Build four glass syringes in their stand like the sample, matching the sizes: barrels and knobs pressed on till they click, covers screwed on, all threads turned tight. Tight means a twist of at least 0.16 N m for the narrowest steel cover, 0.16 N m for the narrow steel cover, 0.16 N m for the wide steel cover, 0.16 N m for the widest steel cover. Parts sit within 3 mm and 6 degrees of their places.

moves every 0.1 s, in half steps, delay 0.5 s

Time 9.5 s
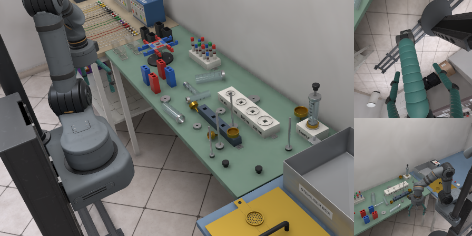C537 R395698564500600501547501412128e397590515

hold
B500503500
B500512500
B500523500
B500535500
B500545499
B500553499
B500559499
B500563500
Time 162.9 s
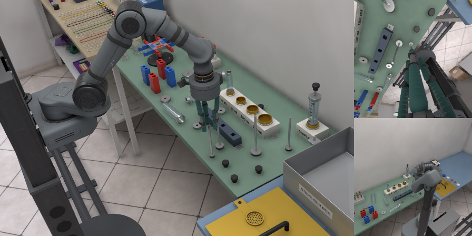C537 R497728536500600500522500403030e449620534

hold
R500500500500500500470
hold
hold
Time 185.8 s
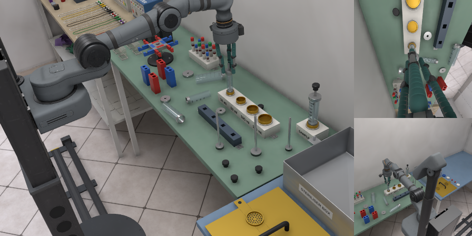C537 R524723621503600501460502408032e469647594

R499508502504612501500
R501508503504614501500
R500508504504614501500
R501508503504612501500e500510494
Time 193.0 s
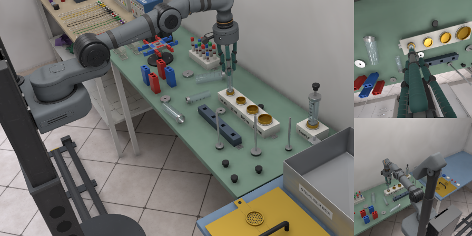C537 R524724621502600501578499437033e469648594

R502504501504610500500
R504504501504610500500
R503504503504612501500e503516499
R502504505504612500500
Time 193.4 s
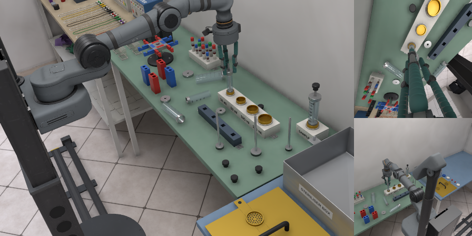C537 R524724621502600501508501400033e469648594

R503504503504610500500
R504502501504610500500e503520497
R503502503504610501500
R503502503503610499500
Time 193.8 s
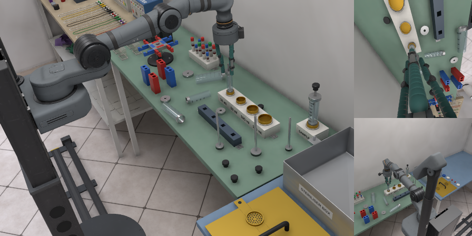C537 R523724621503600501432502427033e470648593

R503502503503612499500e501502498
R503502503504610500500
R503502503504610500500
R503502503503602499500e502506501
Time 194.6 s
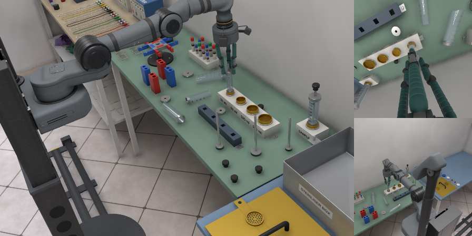C537 R523724621502600501434501575033e470652593

R505502504500498500510
hold
hold
R501498498501500498500
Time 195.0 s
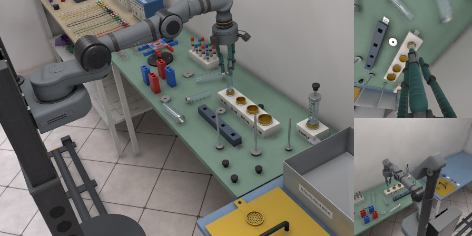C537 R523724621503600501478500598033e470653592

R501498496501492498500
R501498498500454500500
R499500502498412499500
R497500503498394499500
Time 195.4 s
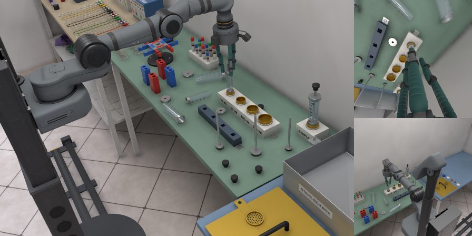C537 R524724622502600501477500597043e470653594

R499498497498390499500
R501498498498390499500
R499502502498390499500
R499500502496388499500
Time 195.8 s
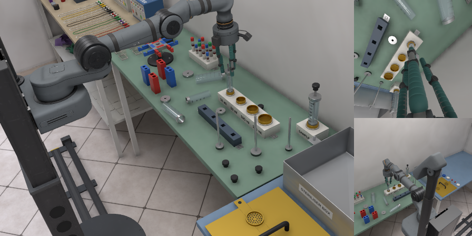C537 R524724621503600501456500590043e470651592

R500500500496390499500
R501500498498390499500
R501500498498390499500
R500500500498388499500
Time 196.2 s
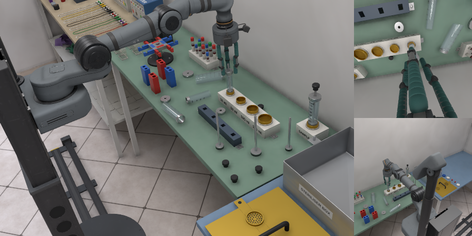C537 R524724622503600502404502528043e470648592

R499500502498390499500
R500500500496390499500
R500500500496390499500
R500500500498390499500
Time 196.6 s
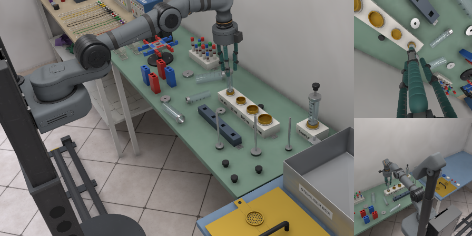C537 R523724622503600501409503458043e470647593

R500500500497390501500
R501500498496390499500
R499500502498390499500
R498498499498390499500
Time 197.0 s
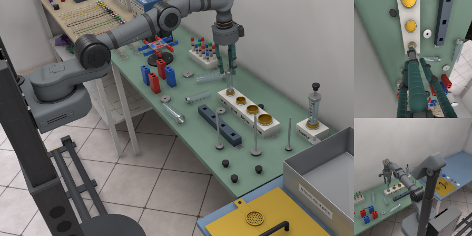C537 R524724622503600501471502404043e469646593

R498500499498388499500
R500500500496388499500
R500502500496390499500
R500502500496390500500
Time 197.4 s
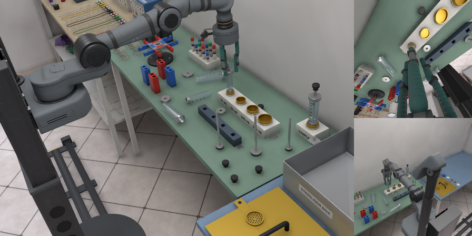C537 R524724622503600501559499419043e469646593

R500500500497388501500
R499500502498388499500
R498500499498390499500
R499500497498390499500
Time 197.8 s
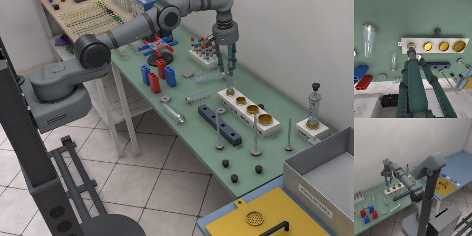C537 R524724622503600502598497479043e469645593

R501500498498398499500
R501500503498436499500
hold
hold
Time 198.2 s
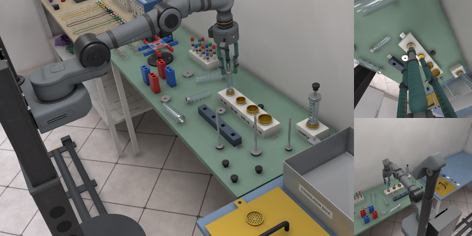C537 R524724622503600501581497558043e469647594

R499500497500500500500
hold
R500500500
R501500503500500500483
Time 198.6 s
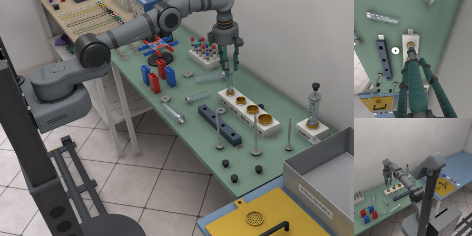C537 R524724622502600501526498596043e470647594

hold
R500500500
hold
hold
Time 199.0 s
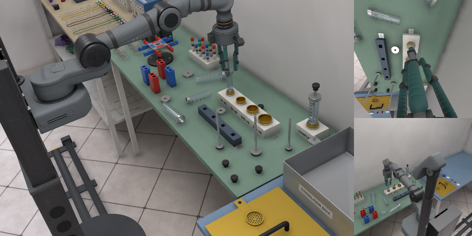C537 R524724621502600501525498597043e469647593

hold
hold
R500500500500500500490
R500500500500508500500
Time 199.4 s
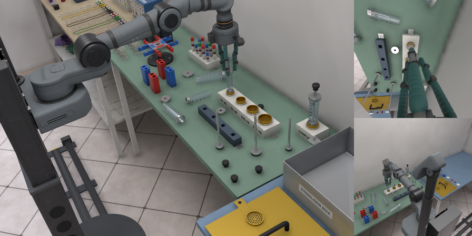C537 R524724622502600501524498597034e469647594

R500502500500546500500
R500504500502588501500
R500504500502608501500e501506498
R502504501504612501500
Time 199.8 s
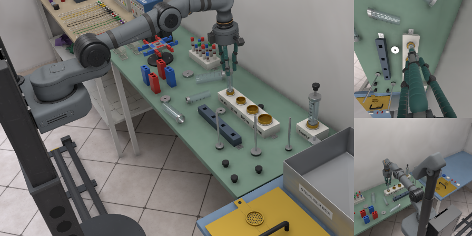C537 R524724622502600501524498597033e470647594

R502504501504610501500
R501504503504610500500
R501504503504610500500e504500495
R504504501504610501500
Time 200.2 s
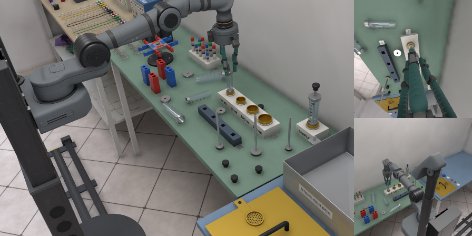C537 R524724621503600501564498577033e469647594

R504504501504610501500
R503504503503612499500
R503504503503612499500e498488493
R504504501504612500500
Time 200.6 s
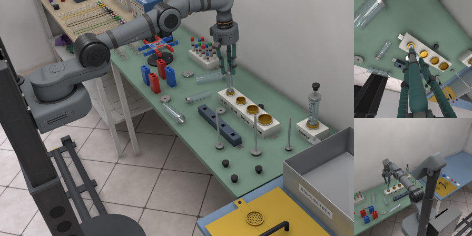C537 R523724621503600500599497515033e469647594

R504504501504610500500e502500494
R504502501504610500500
R504502501503612499500
R506502502503612499500e501510496
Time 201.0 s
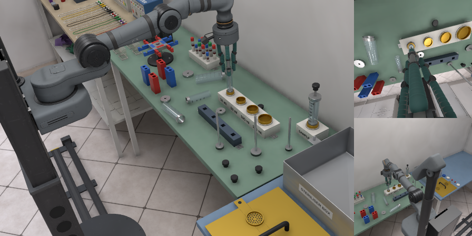C537 R523724621502600500578498438032e469648595

R506502502503612499500
R504502501503610499500
R504502501503610499500
R506502502503612499500
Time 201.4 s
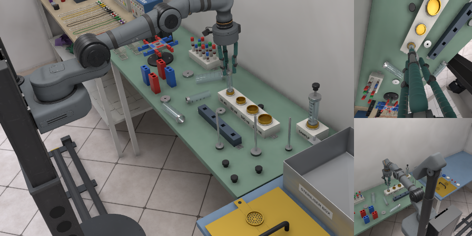C537 R523724621502600501497501400033e469647594

R506502502503612499500
R506502502503612499500e500512494
R504502500503610499500
R504502500503610499500
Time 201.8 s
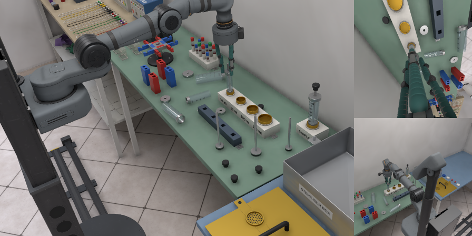C537 R523724621502600501424502435033e470649593

R504502501503612499500
R504502501503612499500
R506502502503612499500e500508500
R506502500503604499500
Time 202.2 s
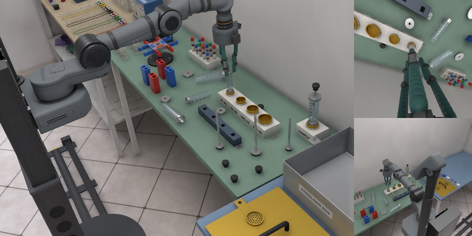C537 R523724621502600501400502503033e470650593

R506502502501564498500
R504502501501524498500
hold
hold
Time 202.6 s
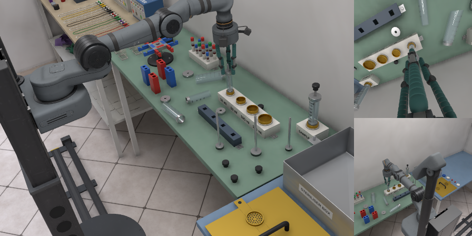C537 R523724621502600501434501575032e470653592

R506502502501498498510
hold
R504500501500500500500
hold
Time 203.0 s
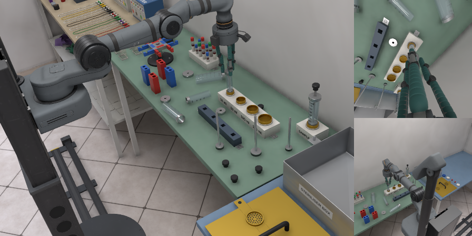C537 R523724621502600501479500598033e470654593

R500498500500492500500
R500494500498454499500
R501488498498414499500
R498492499498394499500
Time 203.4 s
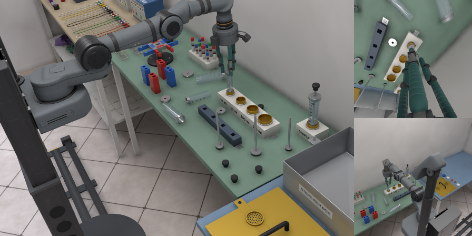C537 R523725622502600501478499598040e470654592

R498498499498390499500
R500500500498388499500
R502498501498388499500
R499500502498390499500
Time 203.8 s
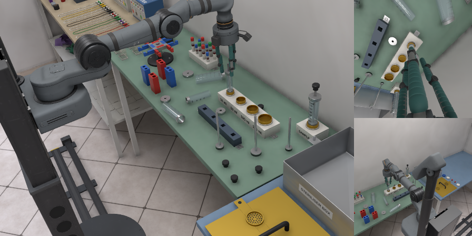C537 R524724621502600501465500594043e470652593

R498500499498392499500
R501500498498392499500
R503500499498390499500
R499500502498390499500
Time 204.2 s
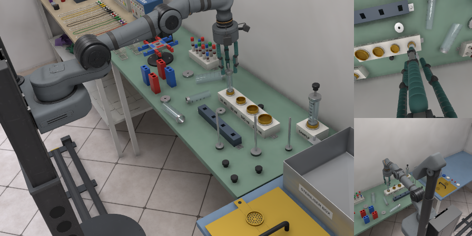C537 R524723621502600501404502529043e470648593

R499500502498392499500
R501500498498390499500
R500500500498390499500
R500500500497390501500
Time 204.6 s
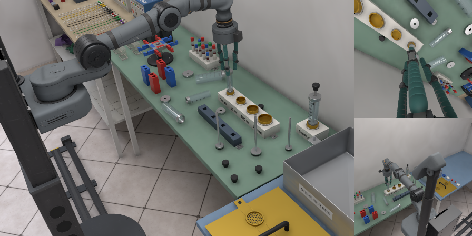C537 R523723621503600501409503459043e469646593

R498500499497398501500
R498502499498436499500
hold
hold
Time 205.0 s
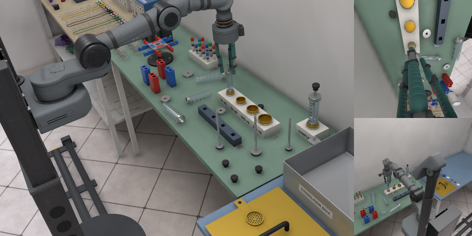C537 R524723621503600501468502405043e469646593

R500500500500500500500
hold
R500500500500500500460
R500500500500500500460
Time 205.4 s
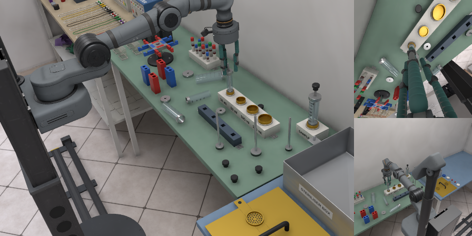C537 R523723622502600501535500406043e469646593

R500500500500500500460
R500500500500500500462
R500500500
hold
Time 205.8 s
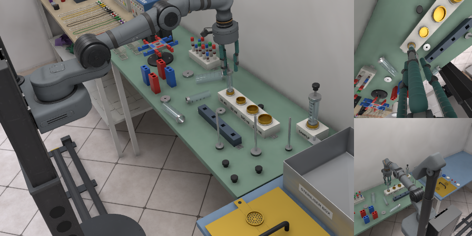C537 R523723621503600501537500407043e469646593

hold
hold
hold
R500502500
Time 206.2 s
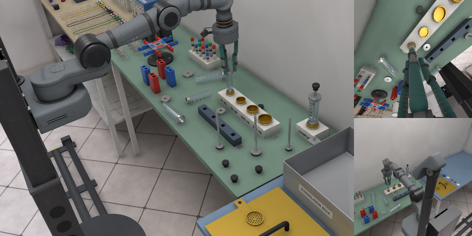C537 R523723621503600501537500407032e469646593

R499508502500508500500
R501516503502548501500
R505526504504590500500e506522496
R507534505504610500500
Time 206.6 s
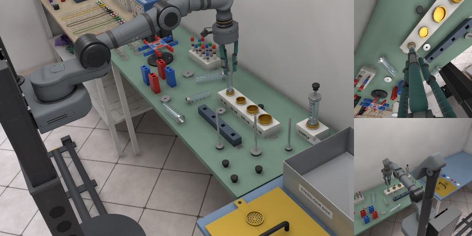C537 R523723621503600501537500407031e469646593

R509542506504614500500
R510544506506612500500
R510544506504608501500
R510544506504608501500e503528499
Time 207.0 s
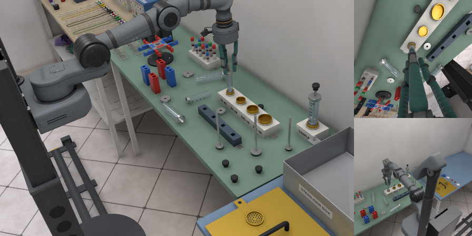C537 R523723621503600501523501403031e469646594

R510544506504608501500e502524494
R510544506504608501500e503526493
R510544506504608501500e501530496
R510544506504608501500
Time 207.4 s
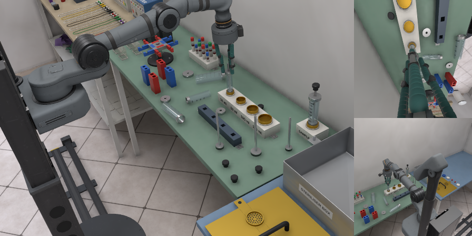C537 R523723621504600502444504417031e470647593

R510544506506608502500
R510544506506608502500
R510544506506608500500
R510542506506608500500
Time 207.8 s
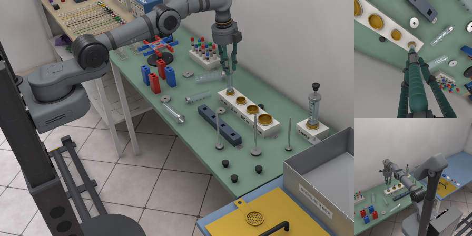C537 R523723621504600502402504483031e470649593

R511542504504600501500
R511542504502562501500
R511542504500524500500
hold
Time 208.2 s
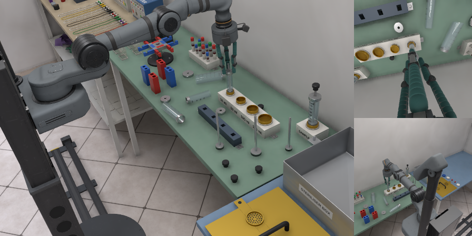C537 R523723621504600501419502559031e470651593

Re500514494
hold
hold
R514544503501498496500
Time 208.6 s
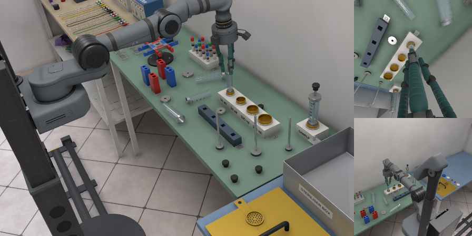C537 R523723622504600502474499596031e470653593

R512544503502496494500
R508532501501494498500
R506522500
R504514501497498501500
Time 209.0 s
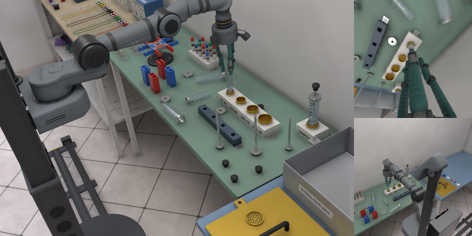C537 R523723622504600502475499597031e470652593

R503508499
hold
hold
hold
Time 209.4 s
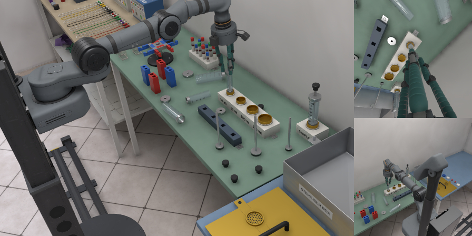C537 R523723622505600503473498596031e470653590

R503508499498500499512
hold
R502508501
hold
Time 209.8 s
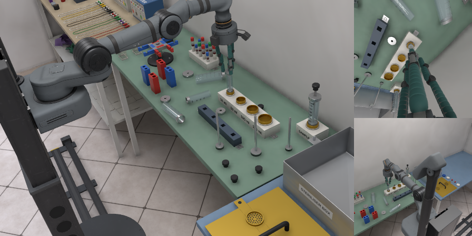C537 R523723622504600503472498596031e470652590

R502504501498492499500
R502500501497452501500
R500492500497410503500
R497492501496390500500
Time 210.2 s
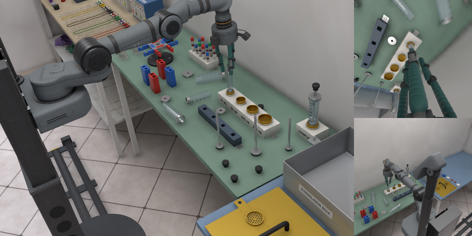C537 R523723621504600502472499596043e470652590

R499496502496386499500
R501500498498386499500
R503500499498386499500
R500502500496386499500
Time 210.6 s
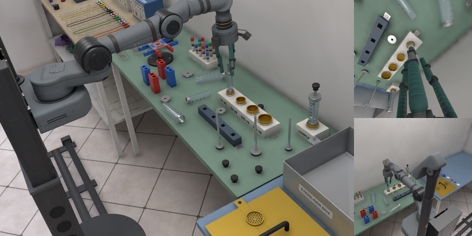C537 R524724621503600502450500586043e470650592

R499502502496386499500
R500500500498386499500
R500500500498386499500
R500500500498388499500
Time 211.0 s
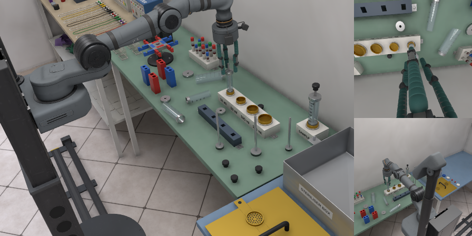C537 R523723622502600502405502530043e470647593

R500500500498386499500
R500500500498384499500
R500502500498386499500
R500502500496386499500
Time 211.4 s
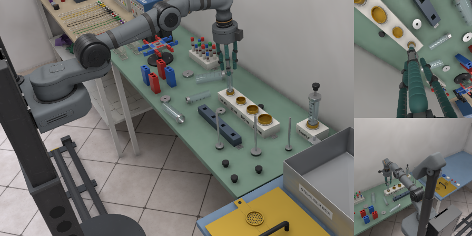C537 R523723622503600501415503447043e469646593

R500500500496388499500
R500500500497386501500
R498500499497386501500
R498502499498386499500
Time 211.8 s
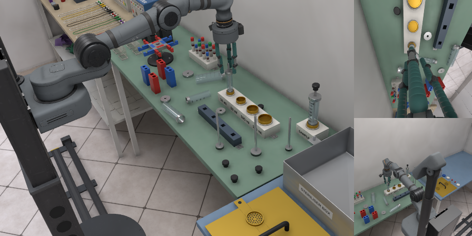C537 R523723622503600502495502400043e469645593

R500500500498386499500
R501500498496386499500
R499500502496388499500
R499500502498386499500
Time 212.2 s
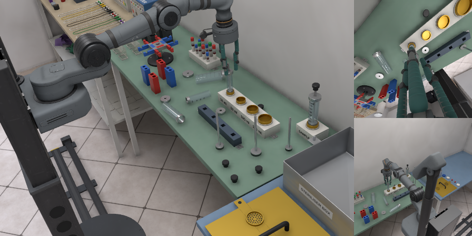C537 R523723622502600501571499430043e469646594

R499500497498394499500
R501500498498434499500
R500500500
hold
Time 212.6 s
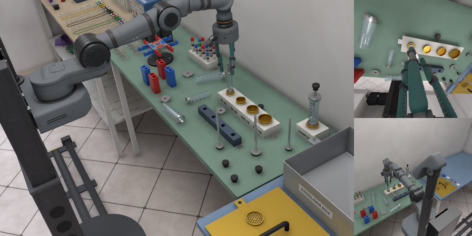C537 R524723621503600501600497497043e469646593

R500500500500500500500
hold
hold
R500500500500500500460
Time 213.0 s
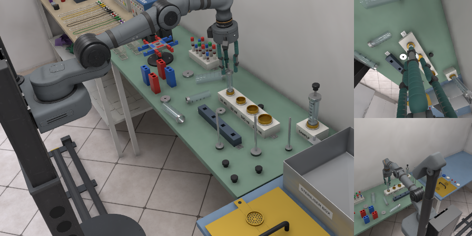C537 R524723621503600501578497563043e469645593

R500500500500500500460
R500500500500500500460
R500500500500500500464
hold
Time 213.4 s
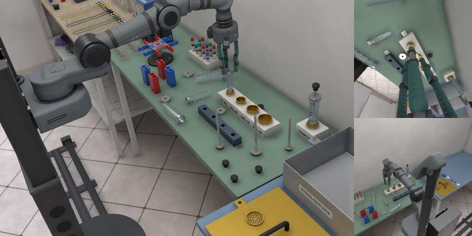C537 R523723622503600501577497564043e469645593

hold
hold
hold
R500502500
